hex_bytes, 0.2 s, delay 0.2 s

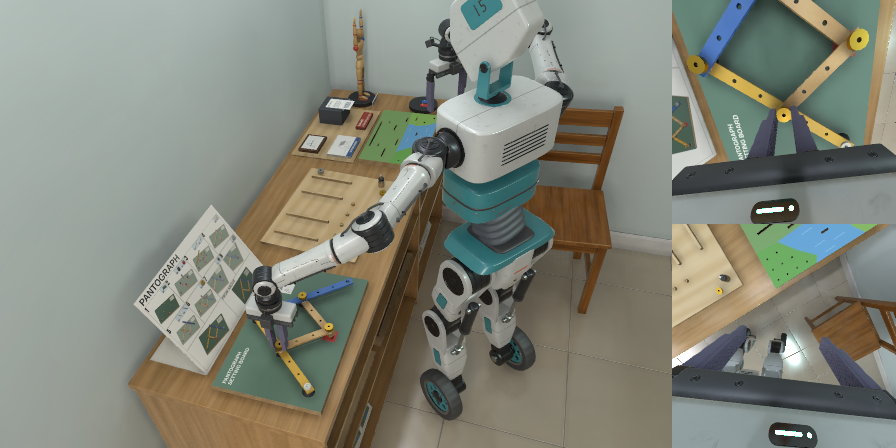R 311 1012 1778, 0 100 0, 85 0 53, 128. L -260 1274 960, -1 100 0, 96 1 -29, 23. Base. Camera 1344, -5 66 75, 100 8 0

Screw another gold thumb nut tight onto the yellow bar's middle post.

8008008008008008000008047FF7FC8017F92D0BD2800800800
